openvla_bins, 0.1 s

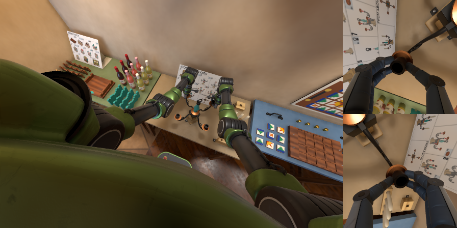R 349 -98 946, 2 13 99, 4 -99 13, 21, tips 0 -21 144, 12 18 146, -12 17 146. L 136 -174 982, 13 15 98, -38 92 -9, 21, tips 0 19 145, 12 -20 146, -12 -19 146. Base. Camera 1827, 0 -42 -91

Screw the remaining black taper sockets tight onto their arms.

127 128 128 128 143 160 13 128 128 128 128 128 128 128 128 128 128 128 128 128 142 159 13 128 128 128 128 128 128 128 128 128 128 128 128
